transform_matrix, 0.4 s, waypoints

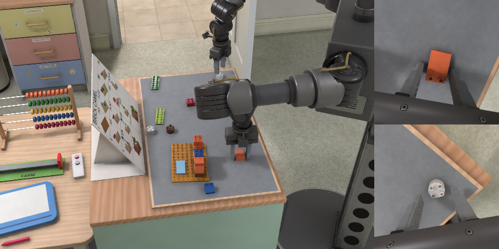R 577 -219 862, 0 0 -100, -18 -98 0, 48. L 357 242 828, 0 0 -100, -91 -41 0, 44. Base. Camera 93 1448 2035, 27 -71 -65, -94 -34 -2
right matrix: 0.983 -0.182 0.001 0.577 -0.182 -0.983 -0.001 -0.219 0.002 0.001 -1.000 0.862; gripper: 0.048
left matrix: 0.409 -0.912 -0.004 0.357 -0.912 -0.409 0.001 0.242 -0.002 0.003 -1.000 0.828; gripper: 0.044
base: 0.000 0.000 0.000

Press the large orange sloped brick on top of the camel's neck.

left matrix: 0.410 -0.912 -0.001 0.357 -0.912 -0.410 0.001 0.243 -0.002 0.000 -1.000 0.829; gripper: 0.000
